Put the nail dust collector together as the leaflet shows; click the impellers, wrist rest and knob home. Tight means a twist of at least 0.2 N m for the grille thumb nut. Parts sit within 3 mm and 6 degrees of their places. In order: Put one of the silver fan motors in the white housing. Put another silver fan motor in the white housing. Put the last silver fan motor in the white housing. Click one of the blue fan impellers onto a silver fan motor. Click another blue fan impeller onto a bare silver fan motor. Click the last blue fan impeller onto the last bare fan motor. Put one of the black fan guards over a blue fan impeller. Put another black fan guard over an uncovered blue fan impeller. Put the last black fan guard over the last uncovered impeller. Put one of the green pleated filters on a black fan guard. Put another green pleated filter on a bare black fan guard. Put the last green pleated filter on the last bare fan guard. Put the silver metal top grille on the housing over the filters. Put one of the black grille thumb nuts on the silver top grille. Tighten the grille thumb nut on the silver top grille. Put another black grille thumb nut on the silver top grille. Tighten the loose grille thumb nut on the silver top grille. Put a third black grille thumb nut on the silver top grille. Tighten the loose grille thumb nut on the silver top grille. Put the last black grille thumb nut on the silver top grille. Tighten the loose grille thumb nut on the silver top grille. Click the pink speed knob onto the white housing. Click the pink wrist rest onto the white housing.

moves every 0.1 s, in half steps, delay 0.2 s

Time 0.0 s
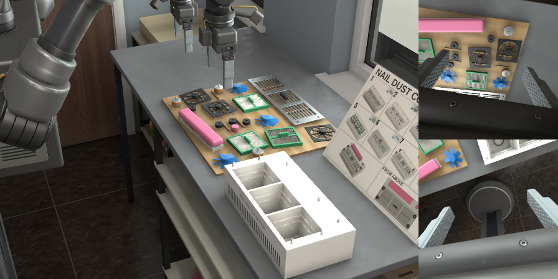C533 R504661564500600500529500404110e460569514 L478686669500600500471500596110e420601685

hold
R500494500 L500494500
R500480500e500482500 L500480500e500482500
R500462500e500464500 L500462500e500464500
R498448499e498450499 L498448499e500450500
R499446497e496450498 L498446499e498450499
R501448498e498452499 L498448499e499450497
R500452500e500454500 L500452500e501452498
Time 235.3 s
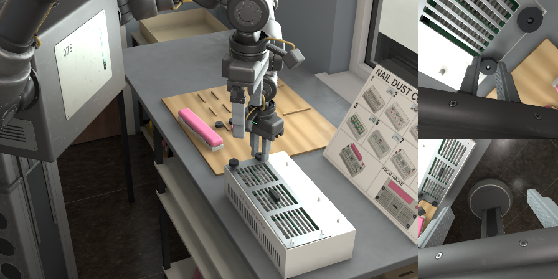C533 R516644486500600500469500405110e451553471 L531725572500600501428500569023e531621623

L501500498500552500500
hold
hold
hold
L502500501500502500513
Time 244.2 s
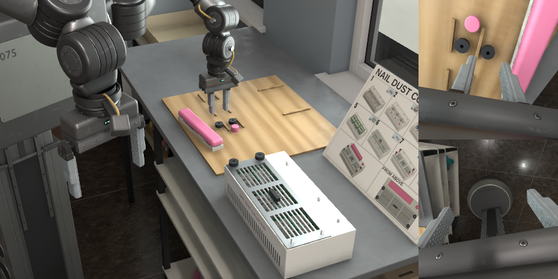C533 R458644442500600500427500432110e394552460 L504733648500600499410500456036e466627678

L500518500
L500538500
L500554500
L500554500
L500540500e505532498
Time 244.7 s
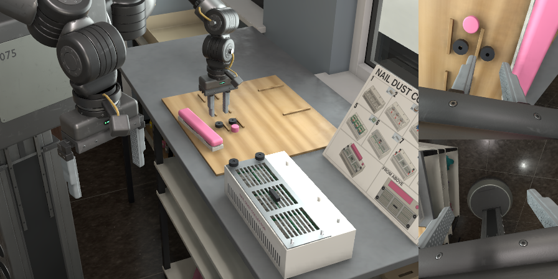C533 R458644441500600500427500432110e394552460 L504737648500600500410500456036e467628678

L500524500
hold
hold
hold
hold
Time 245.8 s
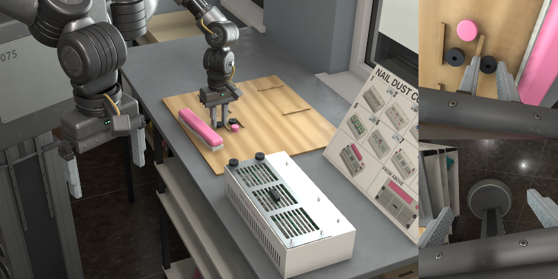C533 R459644441500600500427500432110e394553460 L504745648500600500410500456025e469635677

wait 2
L498476499
L501452498500498500500
L507428488500494500500
Re500502500 L518422473500488500500e510458497
L533430446500476500500e539470490
L549448423500464500500e570488481
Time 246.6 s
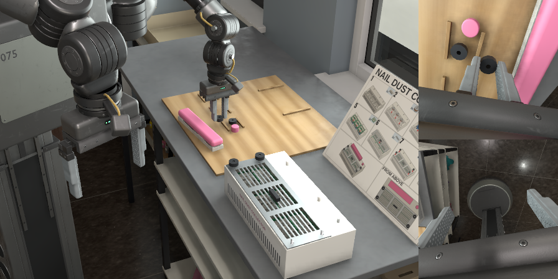C533 R459644442500600500427500432110e394553460 L505738648500600500411500455024e468629678

L557462407502458501500e596502472
L558472405502458501500
L554478403500458500500
L550480404500458500500
L547480405500458500500
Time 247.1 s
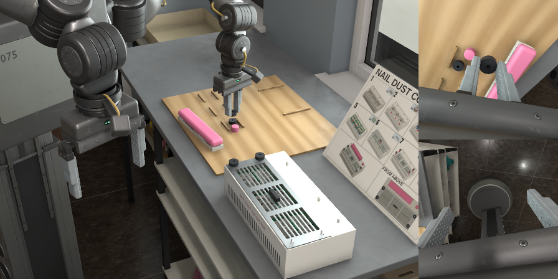C533 R459644441500600500427500432110e394553460 L514726632500600500424500435024e484626672

L546480404500456500500
L542484403500456500500
L540486402500456500500
L538486401500458500500
L536484400500458500500
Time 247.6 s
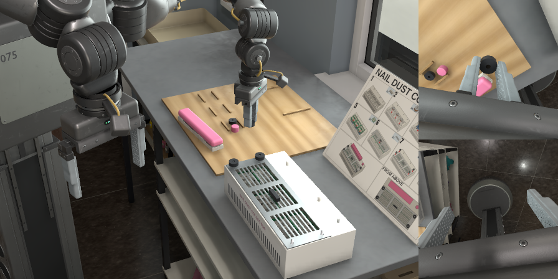C533 R459644441500600500427500432110e394553460 L527720607500600500455500411024e508629659

L533488399500458500500
L531490398500456500500
L528492399500456500500
L526494398500458500500e557502407
L524498398499458497500e553490401
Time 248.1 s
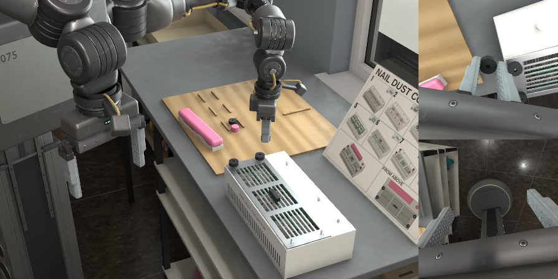C533 R459644441500600500427500432110e394553460 L536717582500600500490500401024e526633639

L523498397499458497500e548478399
Re501498498 L518500397500456500500e541470394
L514500396500456500500e536460391
L514500396500458500500e527458390
L513500395498458499500e518472391
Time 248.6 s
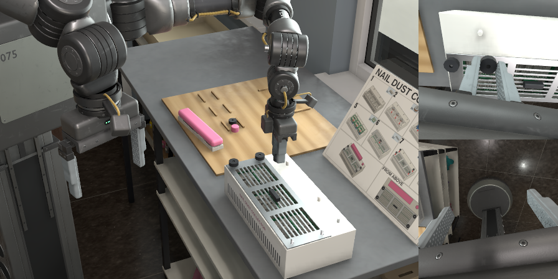C533 R459644441500600500427500432110e394553460 L541717557500600500526500403024e539630614

L511500394500458500500e513490393
L506500395500458500500e507498393
L502502393500458500500
L502502393499456497500
L498504393498458499500e488498396
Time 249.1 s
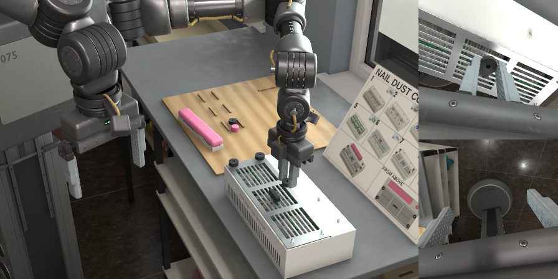C533 R459644441500600500427500432110e394553460 L544717532499600500558501419024e543625587

Re498504504 L496502393498458499500e484490392
L494500392500458500500
L493498396500460500500
L492504415500468500500
L495502438498476499500
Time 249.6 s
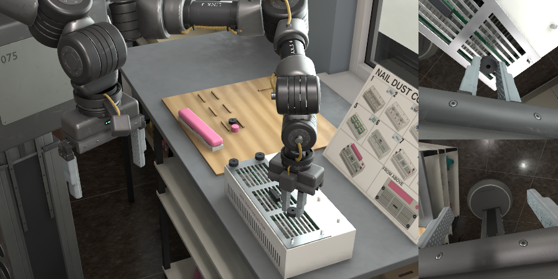C533 R459644441500600500427500432110e394553461 L544717505500600500583500445024e540624561

L498500469499486497500
hold
hold
hold
hold
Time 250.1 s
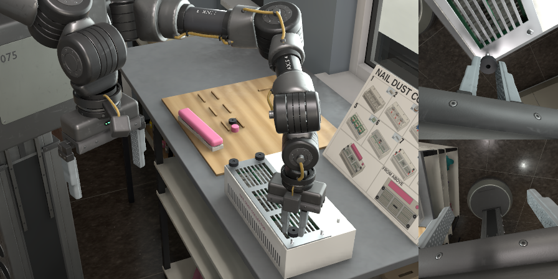C533 R459644441500600500427500432110e394553460 L543718492500600500592500461024e536626548

hold
L500510500
L498520499
L497522501
L500516500
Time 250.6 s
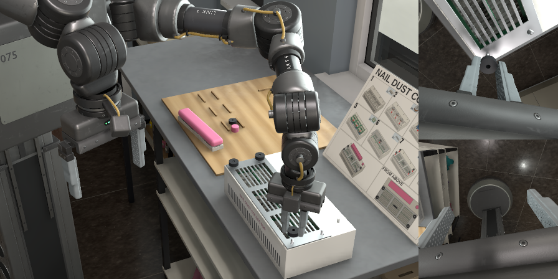C533 R459644441500600500427500432110e394553460 L543718492500600500592500461024e536627548

L500508500499500502500
L500502500
hold
hold
hold
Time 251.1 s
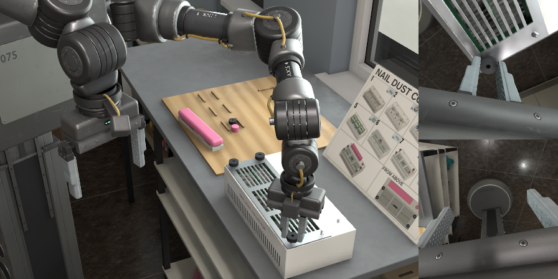C533 R459644441500600500427500432110e394553460 L543722492500600500592500461024e536629548

L500504500
L500508500
L500508500
hold
hold
L500502500500544500500
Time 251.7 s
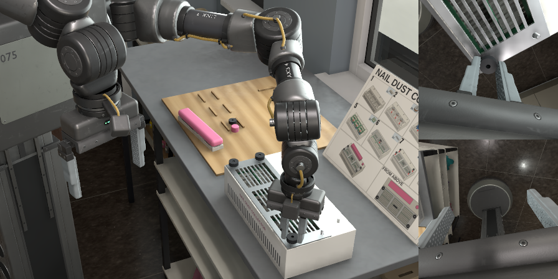C533 R458644441500600500427500432110e394553460 L543723492500600500592500461024e536630548

L500502500500588500500e495480491
L500502500500616500500
L500502500500616500500
L500502500501616498500
L500502500500618500500
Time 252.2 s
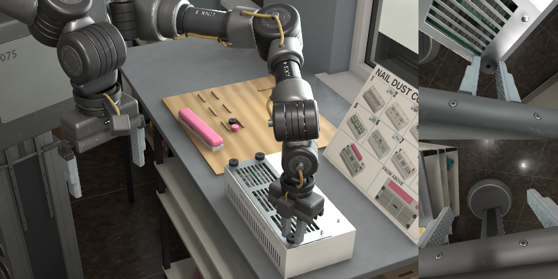C533 R458644441500600500427500432110e394552460 L543723492499600500564500424024e535627546

L502502501500618500500
L502502501500618500500e496490494
L502502501500616500500e500500500
L502502501500616500500e500506500
L502502501500616500500
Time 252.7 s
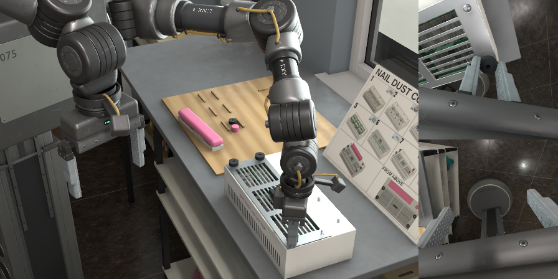C533 R458644441500600500427500432110e394553460 L543723492500600500472500404024e534622544

L503502499498616499500e501502503
L503502499500616500500e503506503
L503502499500616500500e504508506
L503502499500618500500
L503502499498618499500e501498503
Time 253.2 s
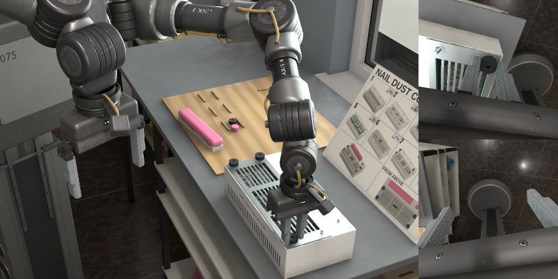C533 R458644441500600500427500432110e394553460 L543723492500600500404500470024e534623545

L503502499500616500500e500502500
L503502499500618500500
L503502499500618500500e500500500
L503502499500616500500
L501502498500616500500
